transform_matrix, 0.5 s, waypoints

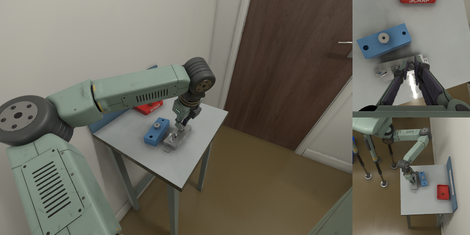R 613 -291 70, 38 -4 -92, 23 -96 13, 15. Base. Camera 230 -44 461, 67 -40 -63, -51 -86 0
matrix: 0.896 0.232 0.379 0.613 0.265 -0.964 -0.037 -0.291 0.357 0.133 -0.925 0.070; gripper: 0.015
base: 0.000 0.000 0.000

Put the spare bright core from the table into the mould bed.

matrix: 0.896 0.232 0.379 0.614 0.265 -0.964 -0.037 -0.290 0.357 0.133 -0.925 0.060; gripper: 0.009
